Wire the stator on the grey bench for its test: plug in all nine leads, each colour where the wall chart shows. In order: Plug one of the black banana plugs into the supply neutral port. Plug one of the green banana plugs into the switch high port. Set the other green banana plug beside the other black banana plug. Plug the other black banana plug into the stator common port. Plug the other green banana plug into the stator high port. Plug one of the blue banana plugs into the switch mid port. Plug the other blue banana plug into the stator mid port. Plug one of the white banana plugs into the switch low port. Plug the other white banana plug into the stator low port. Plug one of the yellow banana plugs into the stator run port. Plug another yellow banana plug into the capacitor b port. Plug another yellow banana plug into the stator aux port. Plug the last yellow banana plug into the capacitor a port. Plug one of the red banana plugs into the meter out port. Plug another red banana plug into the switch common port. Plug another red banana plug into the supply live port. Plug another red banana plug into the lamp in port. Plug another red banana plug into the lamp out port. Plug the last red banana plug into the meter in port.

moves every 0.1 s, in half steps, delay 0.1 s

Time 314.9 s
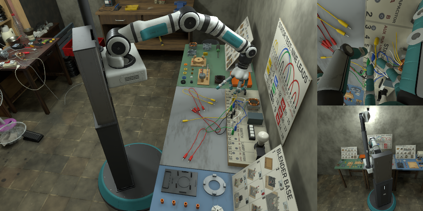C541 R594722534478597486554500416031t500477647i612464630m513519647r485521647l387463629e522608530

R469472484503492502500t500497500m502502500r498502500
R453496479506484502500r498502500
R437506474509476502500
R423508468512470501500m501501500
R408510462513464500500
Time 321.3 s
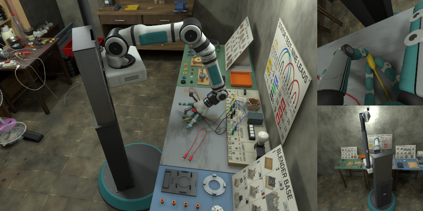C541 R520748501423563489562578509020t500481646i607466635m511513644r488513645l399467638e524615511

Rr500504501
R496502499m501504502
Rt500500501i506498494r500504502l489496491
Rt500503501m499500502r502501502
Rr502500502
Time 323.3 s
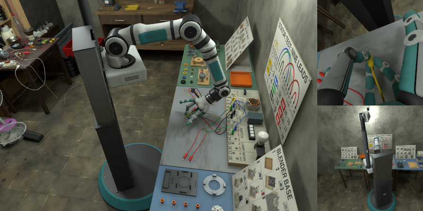C541 R522739503422562489561578509008t500489643i593470643m508509644r492510644l404469643e523611512

R515418514515494474500
R521412516520492468500t500512492m491492493r508490492
R526406518520490465500t500515490m490490491r510489490
R536402523521488460500t500517488m489488490r511487489
R545400527523486457500t500518487m489487489r512486488
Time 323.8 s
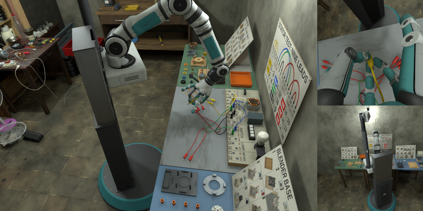C541 R528716507443582495579556525008t500489643i589471645m508509643r492509644l405469643e512581513

R557398531523484454500
R566402536521482450500
R573406539519482449500t500517488
R576410542516480449500
R575416541514480450500
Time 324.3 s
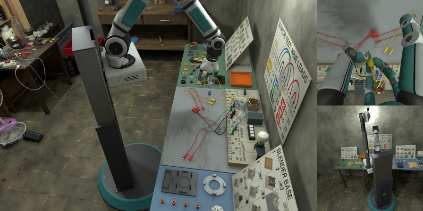C541 R548690517486599506588510546007t500489643i589471645m508509643r492509644l405469643e488555515

R572422538508480453500
R567430534505484461500
R562442531505488471500
R569452531506494482500
R589456536507500491500
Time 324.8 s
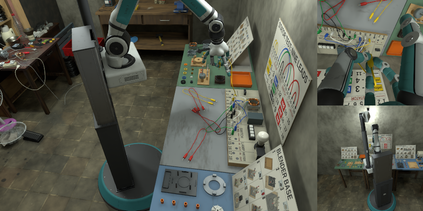C541 R568671528520597513577476559007t500489643i589471645m508509643r492509644l405469643e475547518

R606466542
R615484544503500500500
R615508541503500500500
R613530537506502499500
R601552536507502498500
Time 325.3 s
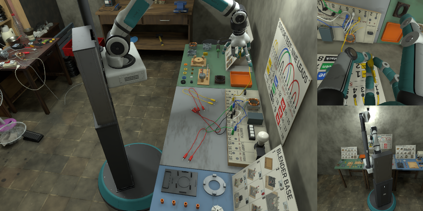C541 R598667539521596516577473558007t500489643i589471645m508509643r492509644l405469643e492558521

R581578533
R553600526
R521616519500500497500
R495624514497500498500
R475626509
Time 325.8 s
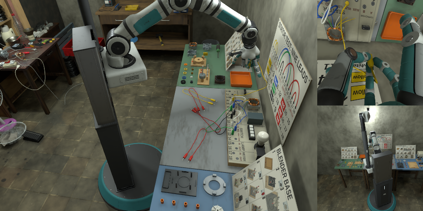C541 R614693547522596518577472557007t500489643i589471645m508509643r492509644l405469643e511581525

R461618508497500498500
R444606507
R441592507
R449582506500500500500
R465570506
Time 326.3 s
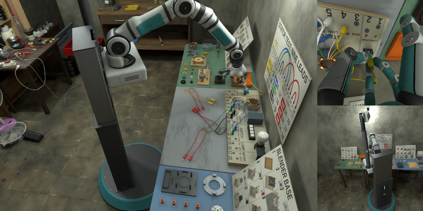C541 R603723550522596516577472557007t500489643i589471645m508509643r492509644l405469643e516590529

R479558504
R488540503
hold
hold
hold
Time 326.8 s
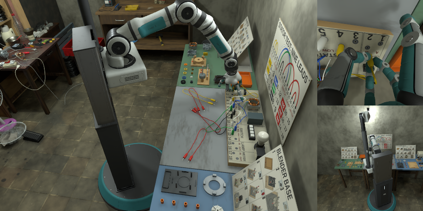C541 R599734551522596516577473557007t500489643i589471645m508509643r492509644l405469643e518597530

hold
R500504500496500505500t500520485m488485488r513485487
R500510500493500509500t500522483m487484486r514483485
R500512500494500508500
R500508497t500523482m486484485
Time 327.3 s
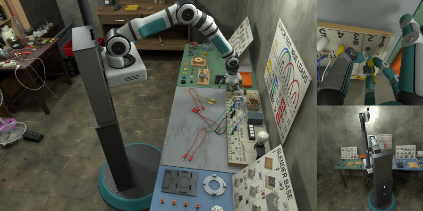C541 R599736551518598513578478558007t500490643i589471645m508509643r492509644l405469643e519599531

R498508496
R498508499
R498508499
R498508499
hold
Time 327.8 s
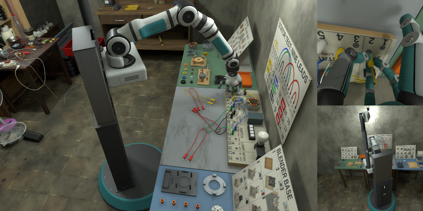C541 R599738551517598512578479558007t500490643i589471645m508509643r492509644l405469643e520601531

R498504499
hold
hold
R498506499
R498510499
